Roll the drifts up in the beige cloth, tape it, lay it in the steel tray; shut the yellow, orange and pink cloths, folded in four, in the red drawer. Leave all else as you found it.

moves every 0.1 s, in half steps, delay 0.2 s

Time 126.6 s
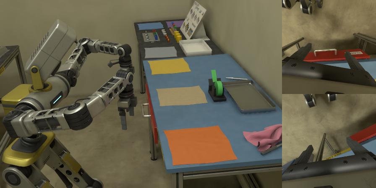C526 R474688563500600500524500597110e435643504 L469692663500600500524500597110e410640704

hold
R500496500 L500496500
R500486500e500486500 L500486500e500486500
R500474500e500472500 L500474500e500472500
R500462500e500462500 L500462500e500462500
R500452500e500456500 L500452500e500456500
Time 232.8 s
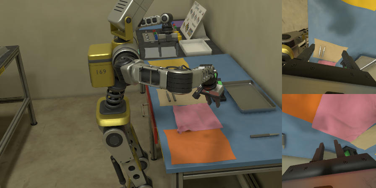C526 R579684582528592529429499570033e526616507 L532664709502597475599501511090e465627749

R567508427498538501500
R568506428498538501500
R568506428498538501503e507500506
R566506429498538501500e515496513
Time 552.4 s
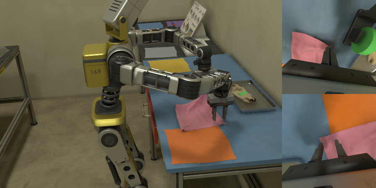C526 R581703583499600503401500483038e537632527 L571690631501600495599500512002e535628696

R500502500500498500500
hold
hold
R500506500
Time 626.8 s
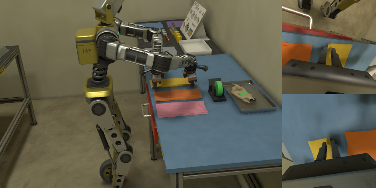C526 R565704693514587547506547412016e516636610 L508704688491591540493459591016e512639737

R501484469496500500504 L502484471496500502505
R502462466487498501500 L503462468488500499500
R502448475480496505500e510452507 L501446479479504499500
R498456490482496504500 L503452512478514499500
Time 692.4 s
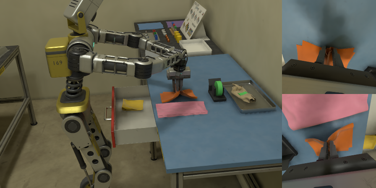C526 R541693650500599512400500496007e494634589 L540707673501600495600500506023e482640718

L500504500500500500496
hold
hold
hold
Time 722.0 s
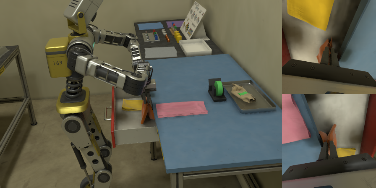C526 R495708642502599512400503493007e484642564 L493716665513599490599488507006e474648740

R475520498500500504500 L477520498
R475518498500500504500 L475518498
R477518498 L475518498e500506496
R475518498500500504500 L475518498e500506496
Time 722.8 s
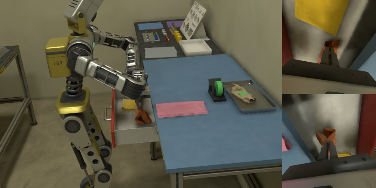C526 R485716641497599512400498493007e482647564 L483724664513599490599488507006e472653739

R477520498500500504500 L484516499
R478520499500500504500 L482516500
R476522500500500504500 L482514500
R475522498500500504500 L484514499
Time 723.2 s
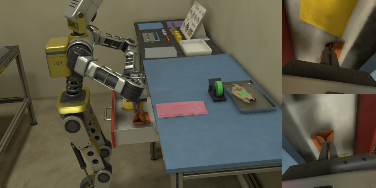C526 R480720641494599512400495493007e481649564 L480727664512599490599489507006e471655739

R477520498500500504500 L484514499501500502500
R477520498500500504500 L484512499
R478520499 L491508500499500503500
R478522499500500504500 L493506499
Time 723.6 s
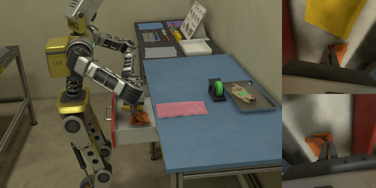C526 R475724640491599512401491493007e480652564 L476730663511599491599489507006e470657738

R478522499500500504500 L494506501
R477520498500500504500 L493504499
R477518498499500503500 L494504501
R481516498499500503500 L494504501501500502500
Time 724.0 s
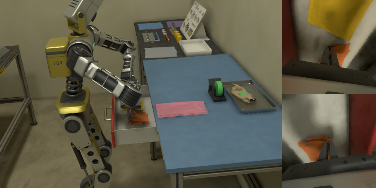C526 R470729640488599512401488493007e479655564 L474732663510599490599490507006e470658738

R487514500499500503500 L496504500
R491510500
hold
R497502499
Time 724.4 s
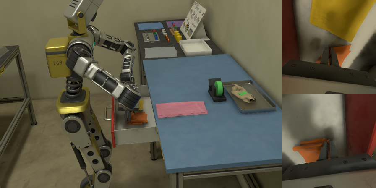C526 R467732640486598511401486493007e477658564 L473733663510599490599491507006e469659738

hold
hold
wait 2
R500498500500500500513 L500498500500500500514
R500496500 L500496500
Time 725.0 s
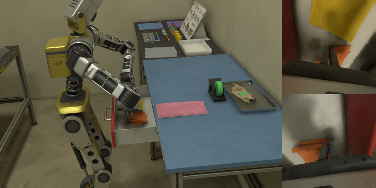C526 R466732640486598511401486493007e477658565 L473733663510599490599491507006e469659738

hold
hold
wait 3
R498500501 L494498501499500503500
R496500500 L488496499500500504500
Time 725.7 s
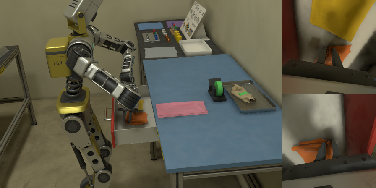C526 R466732640486598511401486493020e477658564 L473732663510599490599491507020e469659738

R493500499 L484494499500500504500
R493500499 L479492499499500507500
R493500499 L478494499500500509500
R493500499 L478496499500500509500
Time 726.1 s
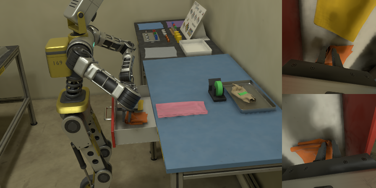C526 R465732640486598511401486493020e477658564 L470731663506599490600495507020e469659739

R491500500 L477498498498500510500
R489500501 L477500498499500512500
R489500501501500497500 L478502499499500512500
R488500499e502496499 L478502499499500512500
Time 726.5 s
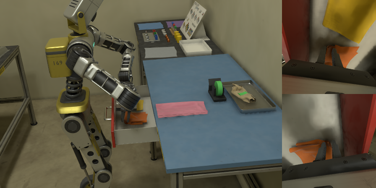C526 R463732640486598511401487493020e477659564 L465730663498599489600502507020e469659739

R488498499e503496501 L475502498501500511500
R489496501 L477500498500500509500
R491492500 L484496499499500507500
R495488498 L491490500500500504503
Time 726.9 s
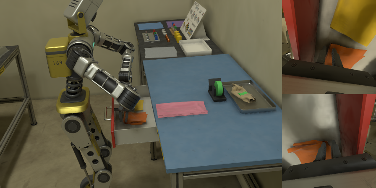C526 R461731640487598512401488493020e477658564 L460731662491599489599510507020e468660739

R497484499 L496486500
R500484500 L497486499
R500486500 L497488499
R500490500 L498492501
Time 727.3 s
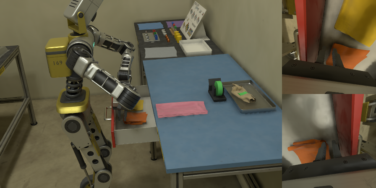C526 R460729639487598512401488493020e477657563 L459728662489599489599512507023e468660739

L500496500
hold
hold
hold
R504486498499500498505 L504486500499500498503
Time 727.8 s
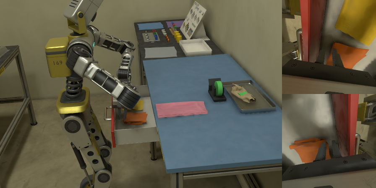C526 R460727639487598512401488493020e477657563 L459727662489599489599512507023e469659739

R507468497498500496509 L508470498498500496506
R512454497500500496500 L511456499500500496500
R515446495502500495504 L514448498500500496504e516470501
R518444492502500495500 L518444496499500494500e518466500
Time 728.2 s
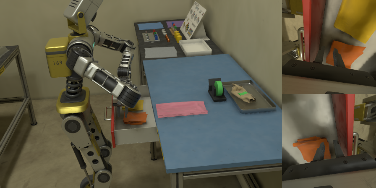C526 R462721639489599511401490493029e478654562 L460721662491599488599510507029e470657740

R520444491499500494500 L521444492497500495500
R526446490497500495500 L524448491497500495500
R532450489497500495504 L532450487499500494505
R535452486500500496500 L533450487500500496500
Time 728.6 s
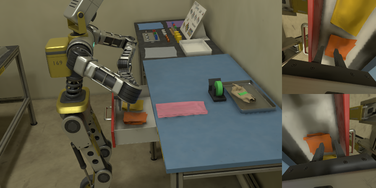C526 R466709637494599511400494493033e480647560 L465709661495599487600506507033e473650740

R533452487500500496500 L533452487500500496500
R532454487499500494500 L532456487498500496500
R528460489497500495503 L528460489498500496500
R523470492 L523468492500500496500
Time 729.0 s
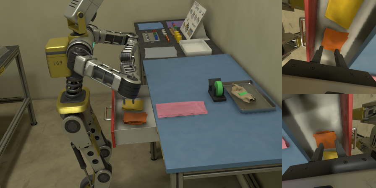C526 R473700634497599511400498493037e480642557 L471700658499599487600502507038e476646738

R514478493499500498500 L515478495500500496503
R507488497 L510490498
L504496498
hold
